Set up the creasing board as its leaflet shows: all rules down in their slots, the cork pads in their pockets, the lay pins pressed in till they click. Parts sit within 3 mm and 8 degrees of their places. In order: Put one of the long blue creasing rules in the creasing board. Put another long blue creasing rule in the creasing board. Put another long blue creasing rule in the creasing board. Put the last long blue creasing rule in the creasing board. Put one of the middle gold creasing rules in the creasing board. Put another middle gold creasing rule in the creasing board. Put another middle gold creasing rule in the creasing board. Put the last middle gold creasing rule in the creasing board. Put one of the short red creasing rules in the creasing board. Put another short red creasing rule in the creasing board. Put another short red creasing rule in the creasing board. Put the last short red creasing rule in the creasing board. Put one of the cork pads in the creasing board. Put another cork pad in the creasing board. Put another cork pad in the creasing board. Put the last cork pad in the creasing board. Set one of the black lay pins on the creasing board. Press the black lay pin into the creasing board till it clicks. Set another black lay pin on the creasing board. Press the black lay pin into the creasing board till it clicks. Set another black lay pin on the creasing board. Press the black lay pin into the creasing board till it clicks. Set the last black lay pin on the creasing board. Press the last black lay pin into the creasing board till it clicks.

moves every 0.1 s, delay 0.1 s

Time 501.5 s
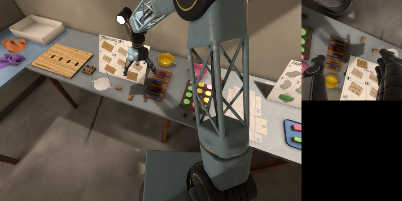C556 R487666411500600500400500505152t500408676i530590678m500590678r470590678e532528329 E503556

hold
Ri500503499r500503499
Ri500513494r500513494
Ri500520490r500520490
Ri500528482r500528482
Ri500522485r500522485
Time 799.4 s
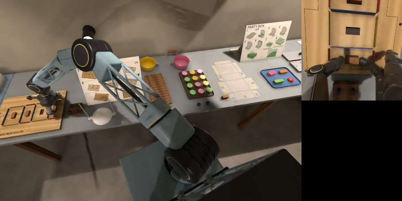C556 R334722375476597500482496598043t500467675i530605673m500533678r470595676e448594359 E475556

Rt500491501i500514489r500516490
R500499500t500493501i500510493m500502501r500515489
R500493500t500495501i500506495r500514490
R501486500t500494500i500505496m500502500
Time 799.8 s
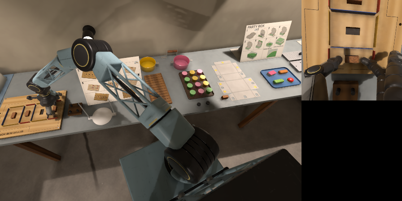C556 R334722375476597500482496598056t500459676i530614666m500538678r470613666e448594359 E475556

R505477499500501500500t500499500i500508493r500506495
R510471498t500501500
R519464496500503499500t500503500
R527459494500504499500r500501499e523455499
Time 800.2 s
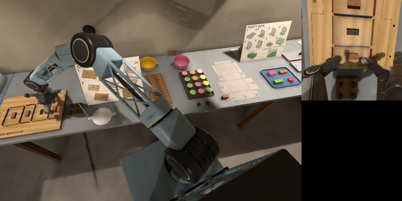C556 R336714375476597500483495598061t500455676i530622659m500540678r470623658e451587358 E475556

R536458492499505499500i500501499
R542462491499506498500
R547467490499506498500
R548469488500506498500
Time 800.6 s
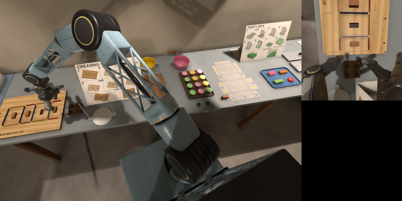C556 R350698372477597502490496599059t500457676i530624657m500540678r470624657e461567356 E475556

R550471488500506498500
R550471488499507498500e535457487
R550472489499507498500e536461487
R551472490499507498500
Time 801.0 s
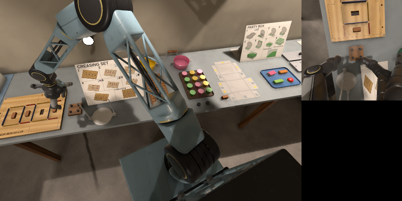C556 R370686367478597504499495600059t500457676i530624657m500540678r470624657e475547351 E475556

R551473489499507497500
R551474490499507497500
R553476493499507498500
R554478495499507498500
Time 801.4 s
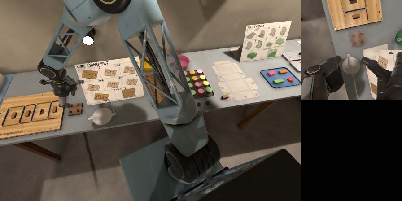C556 R391675363481598506510495599059t500457676i530624657m500540678r470624657e490531342 E475556

R555480496499508498500e538473479
R555482497499508498500e538476478
R556484499499508498500e537478476
R557486500499508498500
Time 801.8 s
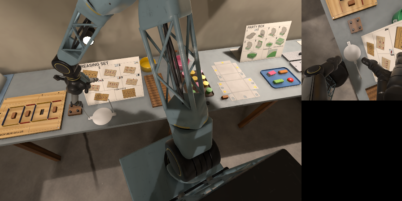C556 R413667362483598508520496598059t500457676i530624657m500540678r470624657e506519332 E475556

R557488502499508497500
R557490503499508497500
R558492505498508498500
R558493506498508498500
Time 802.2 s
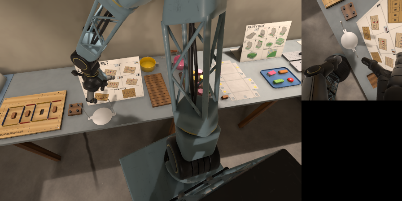C556 R436661362486599509531496595059t500457676i530624657m500540678r470624657e519511320 E475556

R558495508499508498500
R557497509499508498500e520491476
R557499510499508498500e518493479
R558500511499509498500e514494480
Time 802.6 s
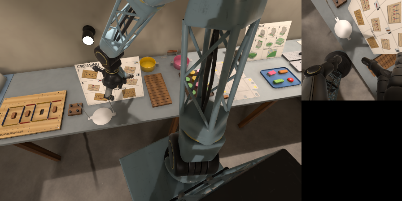C556 R460659365488599509542496591059t500457676i530624657m500540678r470624657e529506309 E475556

R557500510499509498500
R557499510499508498500
R558500511499508498500
R558500511499509498500
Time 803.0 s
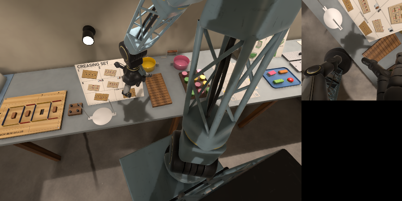C556 R483659370491599509553497585059t500457676i530624657m500540678r470624657e534504300 E475556

R557500510499509498500
R557499511500508498500
R557499511500508498500
R558500511499509498500
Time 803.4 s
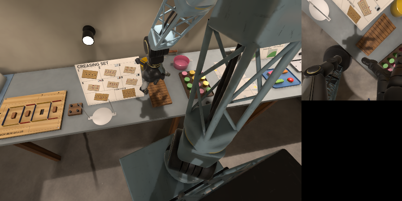C556 R507659374493599509562497578059t500457676i530624657m500540678r470624657e537503296 E475556

R557501511499509498500
R557502511499508498500
R557503511499508498500
R557504511499508498500
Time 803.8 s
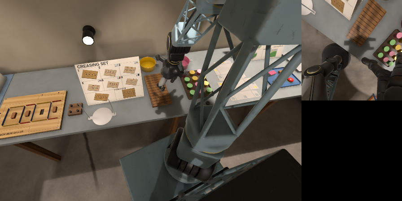C556 R530659378495600508571498570059t500457676i530624657m500540678r470624657e541503297 E475556

R557506512499508498500e521504515
R557508512499508498500
R558510513499508498500
R557511512499508498500
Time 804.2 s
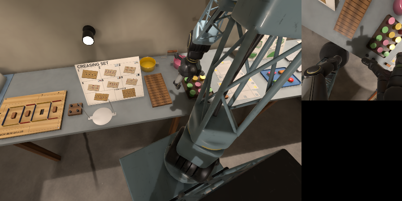C556 R554662383497600507579498562059t500457676i530624657m500540678r470624657e549505303 E475556

R555513512499508498500
R555515512499508498500
R555517513499508498500
R554519513500508498500e531515524
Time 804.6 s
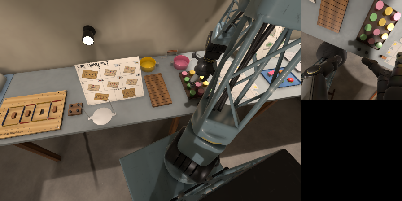C556 R577667388499600505585498552059t500457676i530624657m500540678r470624657e559509312 E475556

R552521513500507498500
R552522513500507499500
R551524514499507499500
R550526514499507498500
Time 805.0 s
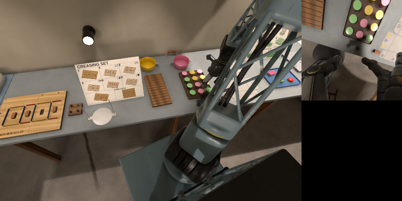C556 R598675393500600504590498543059t500457676i530624657m500540678r470624657e572516322 E475556

R550527514500507498500
R550527514500507499500
R550527513500506499500e533528521
R549528513500506499500e532529520
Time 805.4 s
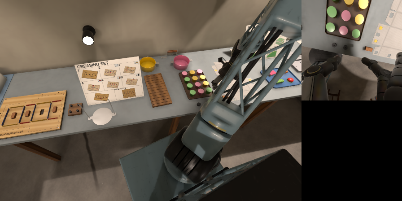C556 R619686398501600502594498534059t500457676i530624657m500540678r470624657e585526333 E475556

R547526512500506499500e529529518
R542524512500505499500e525528517
R534519509500503498500e520522512
R524514507
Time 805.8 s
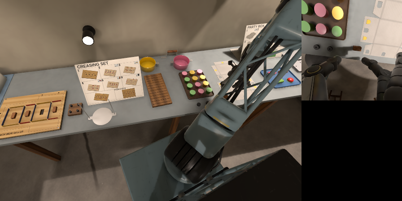C556 R638697403501600501596498526059t500457676i530624657m500540678r470624657e598538340 E475556

R512508504
R504506502
R500504500
R499502500
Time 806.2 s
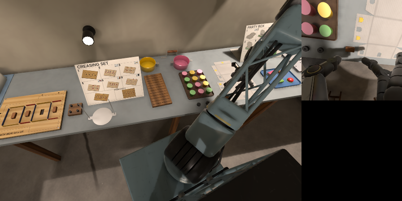C556 R645702405503600501597497525059t500457676i530624657m500540678r470624657e602543343 E475556

hold
hold
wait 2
R499500499
hold
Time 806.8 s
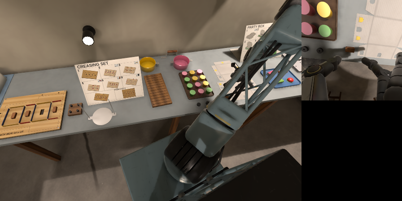C556 R645702405503600501597497525059t500457676i530624657m500540678r470624657e602543343 E475556

hold
hold
R499511500500503500500
R498523500500505500500
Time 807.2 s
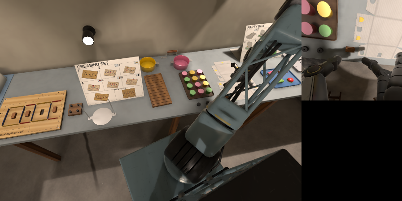C556 R645703405503600501597497525059t500457676i530624657m500540678r470624657e602543343 E475556

R497528499500505501500
R498524499500503500500
R499515499
R498509500
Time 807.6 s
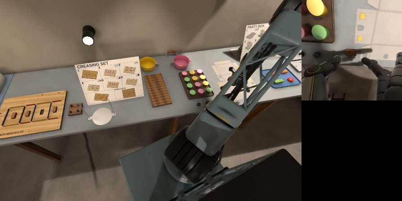C556 R644713404503600501598497519059t500457676i530624657m500540678r470624657e604549348 E475556

R500504500
R500502499
R500501500
hold
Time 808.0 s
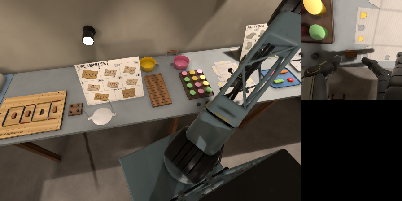C556 R644715404503600501598497520059t500457676i530624657m500540678r470624657e604550349 E475556

hold
hold
R500506500500501500500
R500513500
R500520501
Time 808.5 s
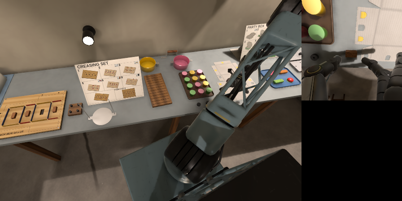C556 R644716405503600501598497519059t500457676i530624657m500540678r470624657e604551350 E475556

R501521501
R500518500
R500513500
R500507500
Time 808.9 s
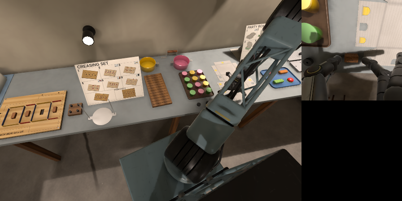C556 R644724405503600500598497519059t500457676i530624657m500540678r470624657e606556353 E475556

hold
hold
Rt500502500m500499500
Rt500505500m500495500
Rt500505500
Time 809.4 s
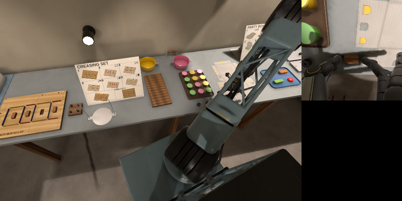C556 R644725405503600501598497519058t500458676i530624657m500540678r470624657e607558354 E475556

Rt500505500m500495500
Rt500505500m500495500
Rt500505500m500495500
Rt500505500m500495500
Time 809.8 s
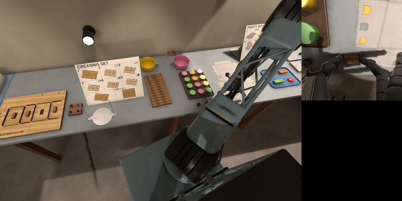C556 R644725405503600501598497519047t500463676i530624657m500534678r470624657e607557354 E475556

Rt500505500m500495500
Rt500505500m500495500
Rt500508498i500497502m500488497r500498502
Rt500517494i500493506m500474491r500493506
Rt500524491i500493506m500464485
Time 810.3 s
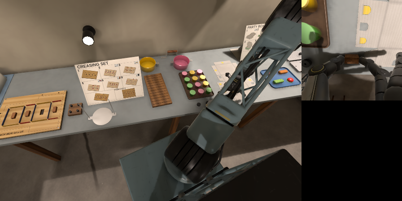C556 R644725405503600501598497519039t500467676i530623658m500530678r470624658e607557354 E475556

R500499500i500492506r500492506
R500493500t500524492i500492506m500463485r500492506
R500485500i500492506r500492506
R500478500i500492505r500492505
